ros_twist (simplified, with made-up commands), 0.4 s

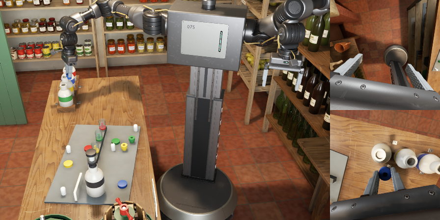R 63 -766 213, 11 -10 -99, -68 -73 0, 30. L 429 344 503, 0 0 -100, 0 -100 0, 110. Base. Camera 1708 202 1187, -81 -20 -55, -24 97 1

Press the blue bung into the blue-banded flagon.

right_twist: {linear: {x: -0.197, y: -0.129, z: 0.018}, angular: {x: 0.00, y: 0.00, z: -0.30}}
right_gripper: {position: 0.017}
left_twist: {linear: {x: 0.000, y: 0.000, z: 0.000}, angular: {x: 0.00, y: 0.00, z: 0.00}}
left_gripper: {position: 0.110}
cmd_vel: {linear: {x: 0.000, y: 0.000}, angular: {z: 0.000}}
